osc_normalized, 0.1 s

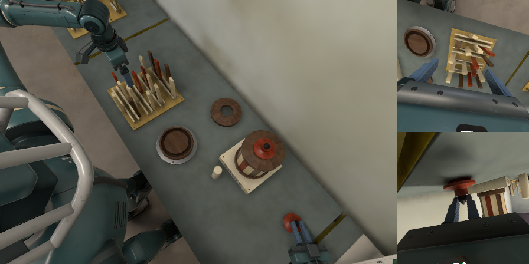R 544 -398 40, 50 77 -41, -84 55 1, 18. L 326 352 270, 0 0 -100, 0 100 0, 110. Base. Camera 256 -169 871, 24 30 -93, 81 -58 2

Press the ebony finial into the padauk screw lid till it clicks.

[0.000, 0.000, 0.000, 0.000, 0.000, 0.000, 1.00, 0.000, 0.000, 0.000, 0.000, 0.000, 0.000, -1.00, 0.000, 0.000, 0.000]
